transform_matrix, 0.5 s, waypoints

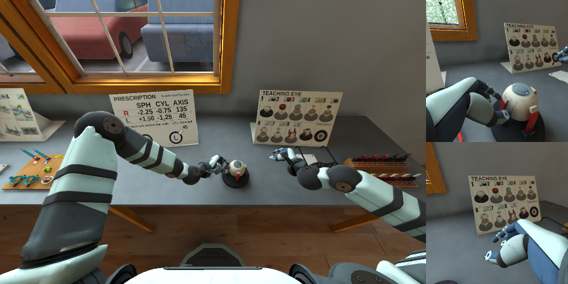R 494 -259 151, 51 53 -68, 71 -70 -1, 12, tips 13 22 105, 13 57 106, 5 36 62, -8 34 55. L 474 -66 81, -1 -76 -65, -100 2 -1, 16, tips 13 -20 104, 13 -60 105, 5 -36 59, -8 -34 54. Base. Head 0 49. Camera 132 -2 647, 66 0 -75, 0 -100 0
right matrix: 0.481 0.712 0.511 0.494 0.480 -0.702 0.526 -0.259 0.733 -0.008 -0.680 0.151; gripper: 0.012; thumb: 0.013 0.022 0.105; index: 0.013 0.057 0.106; middle: 0.005 0.036 0.062; ring: -0.008 0.034 0.055
left matrix: -0.025 -1.000 -0.011 0.474 -0.652 0.025 -0.758 -0.066 0.758 -0.012 -0.652 0.081; gripper: 0.016; thumb: 0.013 -0.020 0.104; index: 0.013 -0.060 0.105; middle: 0.005 -0.036 0.059; ring: -0.008 -0.034 0.054
base: 0.000 0.000 0.000
head: -0.001 0.850

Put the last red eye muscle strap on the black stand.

right index: 0.012 0.057 0.106; middle: 0.005 0.037 0.063
left matrix: -0.025 -1.000 -0.011 0.475 -0.652 0.024 -0.758 -0.055 0.758 -0.012 -0.652 0.096; gripper: 0.015; middle: 0.005 -0.037 0.062; ring: -0.008 -0.034 0.055
